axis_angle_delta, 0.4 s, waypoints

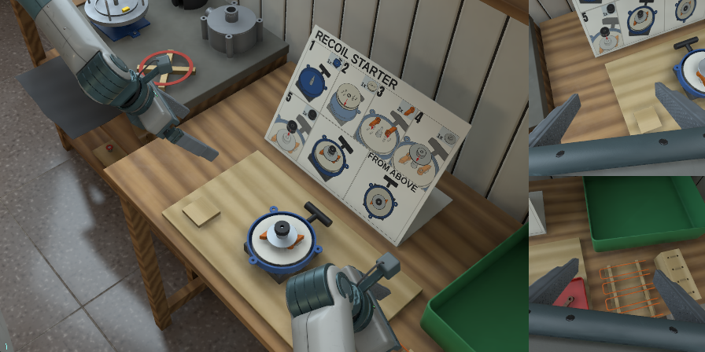R 676 -329 185, 60 -10 -79, -17 -98 0, 128. L 584 227 185, 59 -1 -81, -2 -100 0, 128. Base. Camera 265 -604 1089, 32 56 -76, 87 -50 0

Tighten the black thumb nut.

right position: 0.2 -1.6 -0.1; rotation: -0.36 -0.93 0.11 2.0
left position: 0.0 0.0 0.0
